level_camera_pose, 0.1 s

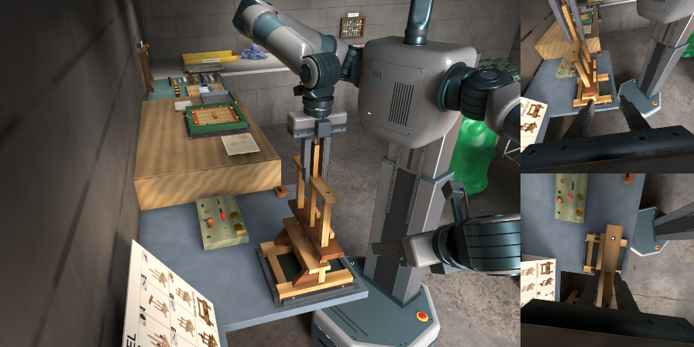R 122 443 746, 0 100 0, 97 0 26, 31. L 259 491 537, -19 66 73, 97 0 26, 60. Base. Camera 759, -1 50 86, 100 3 0
R530611436500600500597500526031 L565623384481566573597500526060 B500500500

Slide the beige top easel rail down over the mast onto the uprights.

R530613436500600500597500525021
